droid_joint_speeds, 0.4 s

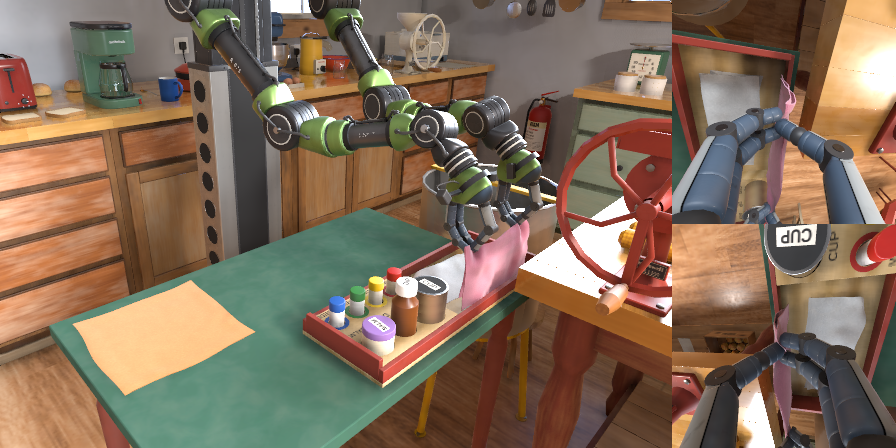R joints -13 39 64 -13 -54 -164, 788 -87 149, 19 -1 -98, -98 1 -19, 0, tips 0 -8 141, 12 4 143, -12 1 145. L joints -12 40 62 -13 -53 -163, 796 94 150, 19 0 -98, 98 3 19, 0, tips 0 -1 140, 12 -10 145, -12 -9 145. Torso joints 601. Base. Camera 1218 -894 582, -64 65 -41, 70 71 2

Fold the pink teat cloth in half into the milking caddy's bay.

[-0.01, -0.11, 0.10, -0.03, 0.09, 0.03, 1.00, 0.000, 0.000, 0.000, 0.000, 0.000, 0.000, 0.000, 0.000, 0.000, -0.02, -0.11, 0.10, -0.05, 0.08, 0.02, 1.00, 0.000, 0.000, 0.000, 0.000, 0.000, 0.000, 0.000, 0.000, 0.000, 0.000, 0.000, 0.000, 0.000]
